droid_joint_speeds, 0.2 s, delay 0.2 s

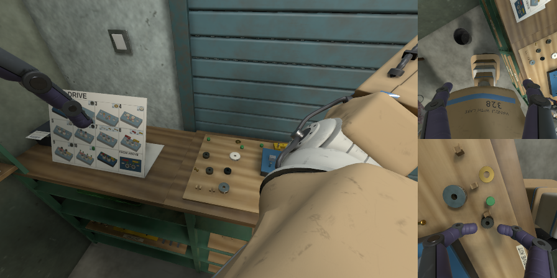R joints 28 135 -128 131 2 -2 -25, -91 -519 32, 0 0 -100, 2 100 0, 32, tips 0 -25 130, 0 24 131. L joints 166 -19 -131 63 -2 93 -40, 280 -46 437, 0 0 -100, 0 -100 0, 126, tips 0 75 146, 0 -74 147. Torso joints 514. Base. Head -54 40. Camera 66 -73 543, 45 -62 -65, -81 -58 0

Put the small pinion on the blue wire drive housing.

[0.07, -0.09, -0.07, -0.06, 0.02, -0.04, 0.00, 0.75, 0.000, 0.000, 0.000, 0.000, 0.000, 0.000, 0.00, 0.00, 0.00, 0.00, 0.00, 0.00, 0.00, 0.00, 0.000, 0.000, 0.000, 0.000, 0.000, 0.000, 0.000, 0.000, 0.000, 0.00, 0.00, 0.00]
